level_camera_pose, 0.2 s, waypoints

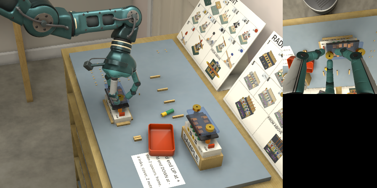R -50 795 1036, 0 100 0, 32 0 95, 32, tips 0 -24 153, 21 12 152, -21 12 153. Base. Camera 1737, 1 61 80, 100 -2 0
R487699509500600500532500595032t500500500i500500500m500500500 B500500500

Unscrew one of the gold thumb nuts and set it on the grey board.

R487699509500600500532500595029t500503500i497499500m502498500
